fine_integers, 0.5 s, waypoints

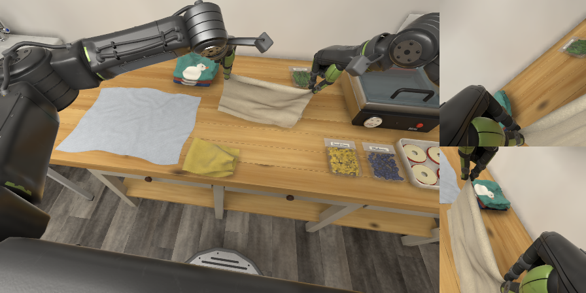R 567 -175 1062, 10 8 -99, 79 60 13, 0, tips 15 39 125, 16 53 126, 6 45 63, -10 43 56, -22 42 51. L 587 57 1065, 14 -2 -99, -99 7 -14, 0, tips 15 -42 126, 16 -56 127, 7 -45 63, -10 -43 56, -22 -41 51. Base. Head 8 56. Camera 107 9 1427, 54 8 -83, 14 -99 0
56652,-17523,106247,13618,27606,1789,0,1521,3882,12531,1637,5260,12592,620,4492,6276,-1001,4320,5576,-2186,4172,5061,58736,5686,106471,-20735,22383,-1664,0,1514,-4163,12581,1615,-5588,12676,661,-4479,6283,-984,-4285,5584,-2187,-4145,5089,0,0,0,1405,9765

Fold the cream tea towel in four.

56930,-17489,106321,13202,27708,1764,12,1710,5991,11741,2049,3143,11709,622,4494,6266,-1013,4347,5562,-2148,4173,5056,58108,5628,106556,-20832,22290,-1644,0,1708,-6405,11776,1995,-3128,11659,662,-4450,6344,-994,-4310,5568,-2142,-4104,5158,7,6,-2,1386,9765
